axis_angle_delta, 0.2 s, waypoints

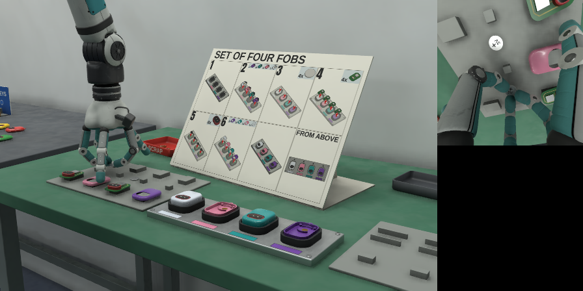R 535 -89 822, 0 0 -100, -6 100 0, 14, tips 0 -15 133, 102 -33 137, 9 12 133, -8 12 132, -107 -35 134. Base. Camera -388 -700 1138, 90 35 -24, 36 -93 -1

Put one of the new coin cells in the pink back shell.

position: -0.3 -0.8 1.5; rotation: 0.17 -0.98 -0.03 0.4; gripper: 1.1; thumb: 0.0 0.1 -0.1; index: 0.0 0.0 0.0; middle: -0.1 -0.1 -0.2; ring: 0.0 -0.1 0.0; little: 0.0 0.0 0.0
base: 0.0 0.0 0.0
